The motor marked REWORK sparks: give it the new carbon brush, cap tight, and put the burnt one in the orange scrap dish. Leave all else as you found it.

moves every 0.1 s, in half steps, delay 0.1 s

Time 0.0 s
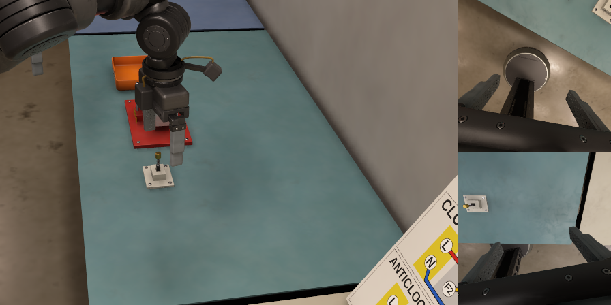C533 R482656497500600500546500411110e443577449 L407655568500600500546500411110e388575628

hold
B500500495
B500500482
R499500498 B500500464
B500500448
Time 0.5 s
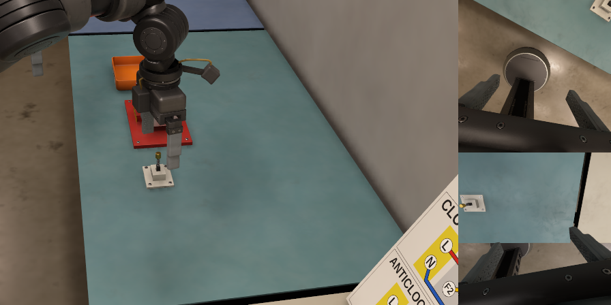C533 R481656493500600500543500410110e441577447 L409655567500600500543500410110e390575627

R498500492 B500500439
R499500494 L500500496 B500500434
B500500435
B500500441
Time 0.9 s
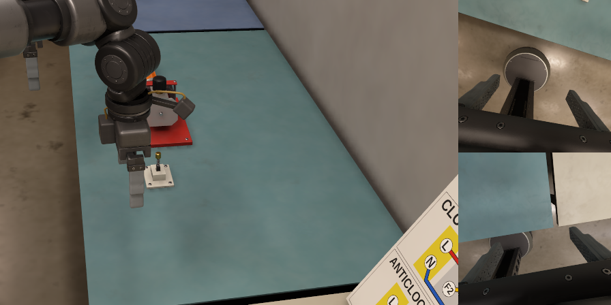C533 R470656465500600500525500403110e424577429 L413655551500600500525500403110e405575616

B500500453
B500500467
R500500504 B500500485
R502498508 L500500504
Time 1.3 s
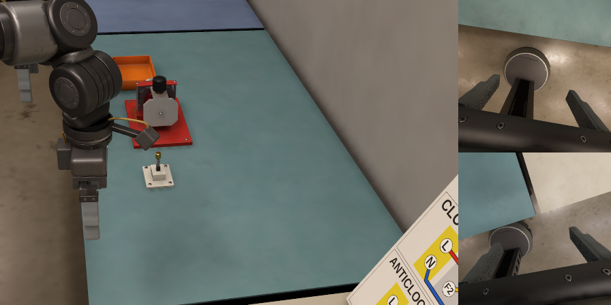C533 R460656449500600500513500401110e407577417 L414655541500600500513500401110e416575605

hold
R502498503
hold
hold
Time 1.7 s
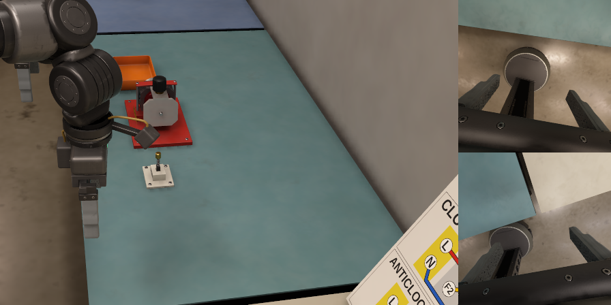C533 R460656450500600500513500401110e407577417 L414655542500600500513500401110e416575604

hold
hold
hold
L513502516500494500460e493494513
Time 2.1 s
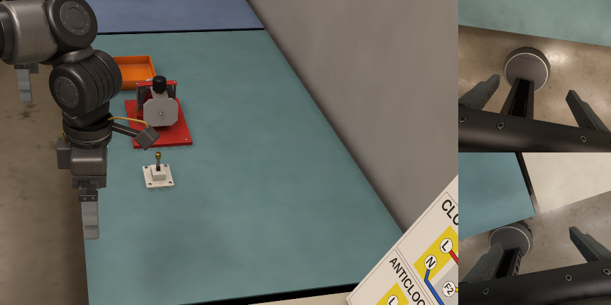C533 R460656450500600500513500401110e407577418 L414655542500600500513500401110e416575604

L528506530500488500460e489488529
L549510551500480500460e494496547
L565514567500474500460e494500556
L578516578500470500469e493502561
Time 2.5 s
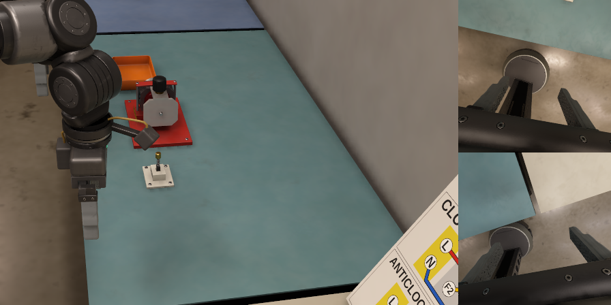C533 R460656449500600500513500401110e407577418 L420656549500600500522500403074e415574609

L581516581500468500500e495506560
L580516582500468500500
L577518581500468500500
L580518582502466499500e496508541
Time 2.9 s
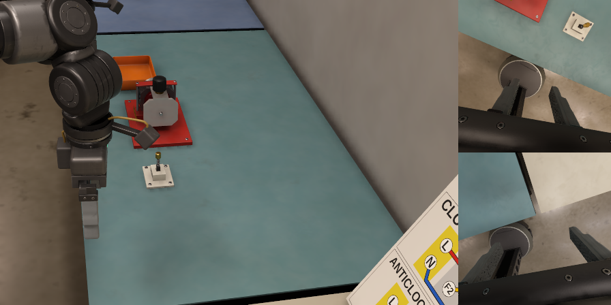C533 R460656450500600500513500401110e407577418 L438660566499600500545500411051e415577624

L580518582501466497500e494504531
L579518580501468497500e500510530
L579520580501468497500
L581524581502468499500
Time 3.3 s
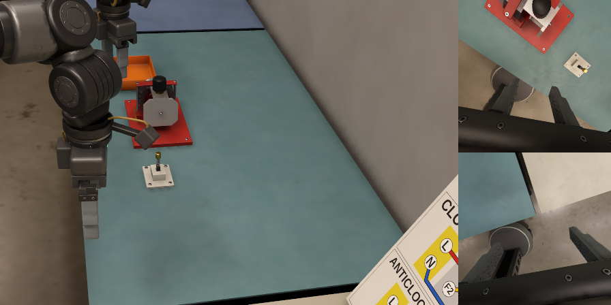C533 R460656450500600500513500401110e407577418 L452663580500600500562500421051e414578629

L579526580500468500500
L577530576500468500500
L569536571502472499500
L547548547501482497500
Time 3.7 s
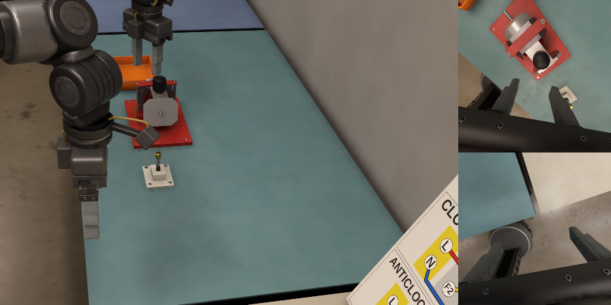C533 R460656450500600500513500401110e407577417 L467669596499600499578500437051e418584633

L524558523501492497500
L507554505
L502544499
L499524498
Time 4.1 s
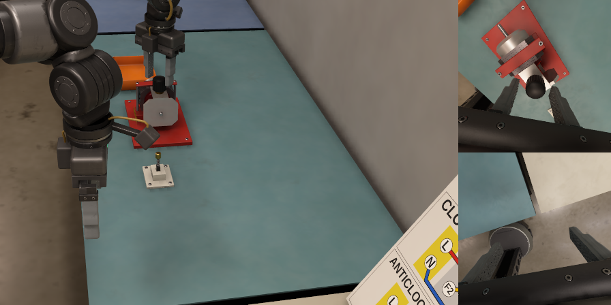C533 R460656450500600500513500401110e407577417 L472679601500600500581500442051e422592634

hold
hold
L499498498500500500471
hold
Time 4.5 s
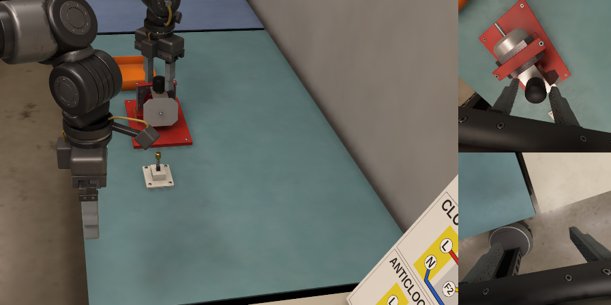C533 R460656450500600500513500401110e407577417 L472682601500600500581500441051e423594635

hold
hold
hold
hold
L498500501500454500500
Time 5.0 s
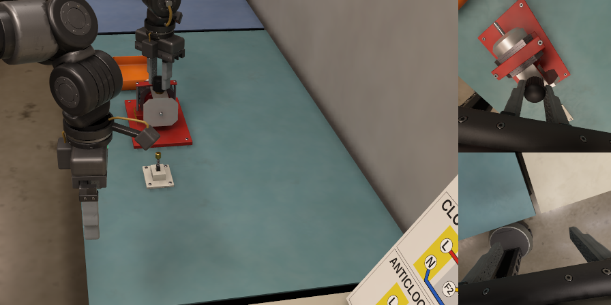C533 R460656450500600500513500401110e407577417 L472682600500600500581500441030e423594635

L498500501500408500500
L498500501500380500500
L498500501500378500500e502506503
L498500501500378500500
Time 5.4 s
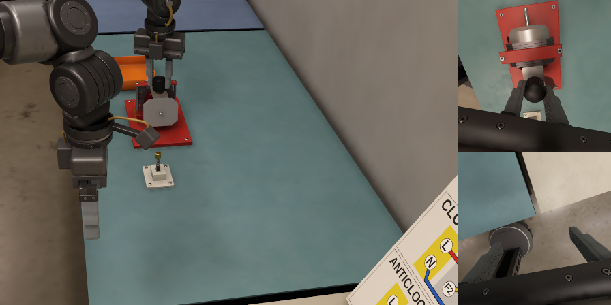C533 R460656450500600500513500401110e407577417 L472682600500600500600500498030e424596636

L498500501500378500500e497496499
L498500501500378500500
L498500501500376500500e497494499
L498500501500376500500
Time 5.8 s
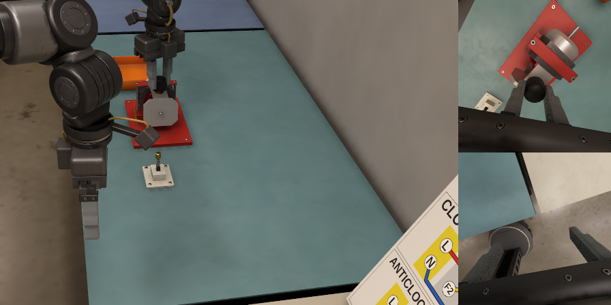C533 R460656450500600500513500401110e407577418 L472682600500600500561500579030e424597636

L498500501500378500500e497494499
L497500502500378500500
L498500501500376500500e496494497
L498500501500376500500
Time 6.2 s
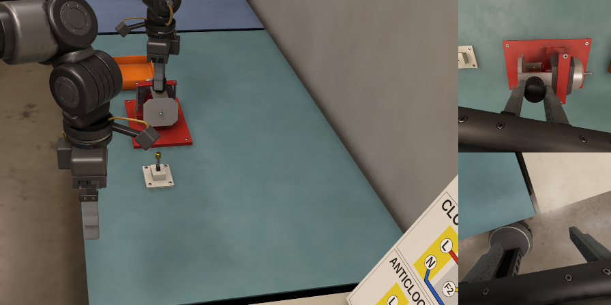C533 R460656450500600500513500401110e407577417 L472681600500600500492500600030e424597636

L498500501500378500500e498494497
L498500501500378500500
L498500501500378500500e499494498
L498500501500378500500
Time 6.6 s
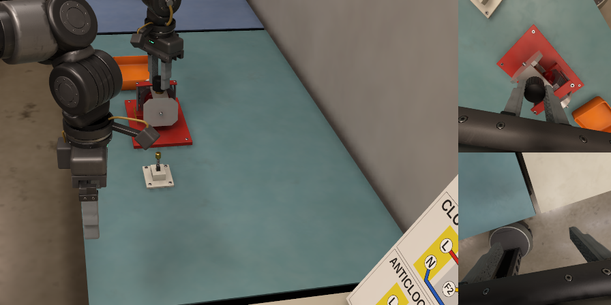C533 R460656450500600500513500401110e407577418 L472681600500600500415500552030e424596636

L498500501500378500500e499496498
L498500501500378500500
L498500501500376500500e498494497
L498500501500376500500
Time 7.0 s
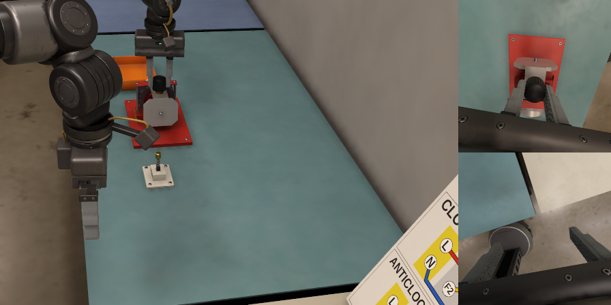C533 R460656450500600500513500401110e407577418 L472681600500600500402500482030e424596636

L498500501500376500500e499496498
L498500501500378500500e500500500
L498500501500378500500e499498498
L498500501500376500500e501504502
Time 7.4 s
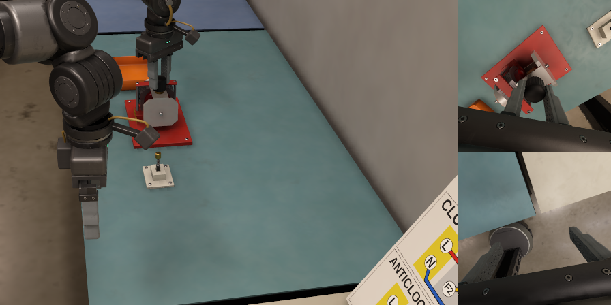C533 R460656450500600500513500401110e407577418 L472681600500600500457500410030e423596636

L498500501500384500510
L498500501500422500508
hold
L500500500500494500500
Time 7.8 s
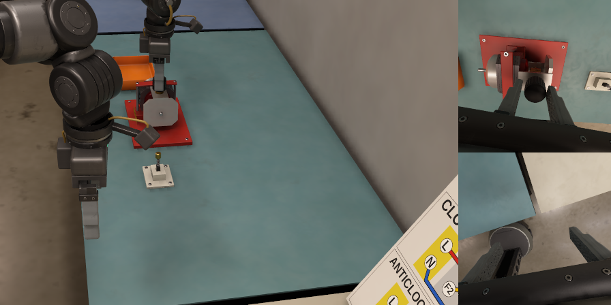C533 R460656450500600500513500401110e407577418 L472681601500600500511500401039e424598637

L500498500500508500500
L500500500500546500500
L500500500500590500500e494480490
L500500500500616500500
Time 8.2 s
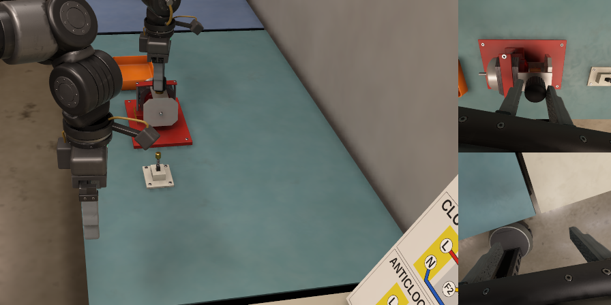C533 R460656450500600500513500401110e407577418 L472681601500600500492500400038e424598637

L500498500500622500500
L499500498500624500500e492474486
L500500500500624500500
L500498500500622500500e496488493
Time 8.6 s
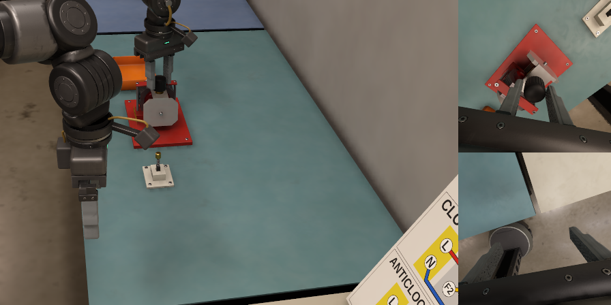C533 R460656450500600500513500401110e407577418 L472681600500600500420500439038e422593634

L498500501500622500500e499502503
L500500500500622500500
L501500502500622500500e500500500
L500500500500622500500
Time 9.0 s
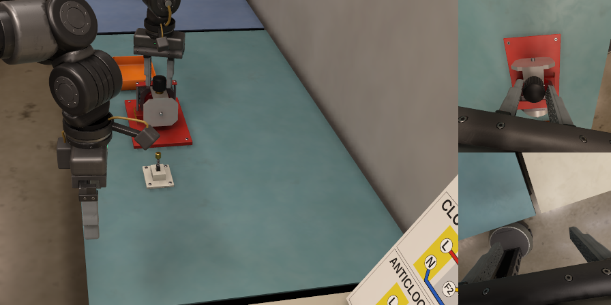C533 R460656450500600500513500401110e407577418 L472681601500600500404500528038e422591633

L500500500500624500500e501502502
L500500500500622500500
L500500500500622500500e500506504
L500500500500622500500
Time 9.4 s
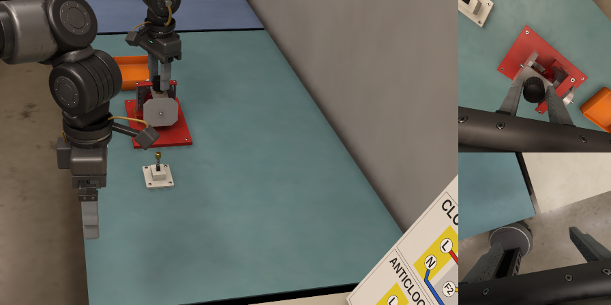C533 R460656450500600500513500401110e407577418 L472681601500600500448500585038e422591633

L500500500500622500500e500504504
L500498500500624500500
L500500500500624500500e502504503
L500500500500622500500
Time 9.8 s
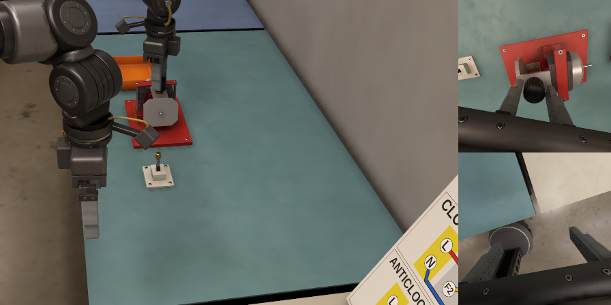C533 R460656450500600500513500401110e407577418 L472681600500600500539500592038e422591633

L498502501500622500500e500504504
L500500500500624500500e500504504
L500500500500622500500
L500500500500622500500e500500500
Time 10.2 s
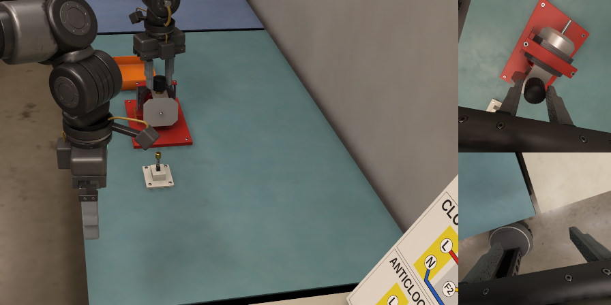C533 R460656450500600500513500401110e407577418 L472682600500600500590500543038e422592633

L500500500500624500500
L500500500500624500500
L501498502500614500500
L498500501501576502500
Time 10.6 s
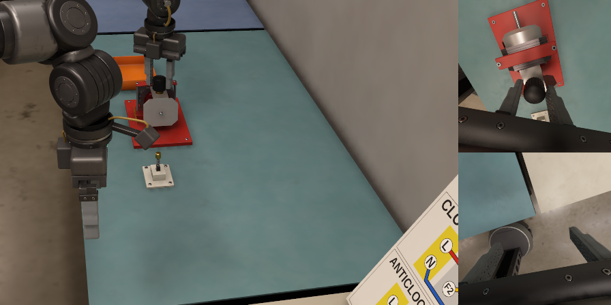C533 R460656450500600500513500401110e407577418 L472682600500600500592500462038e421590632

L500500500500532500500
L500500500
L500500500500500500483
hold
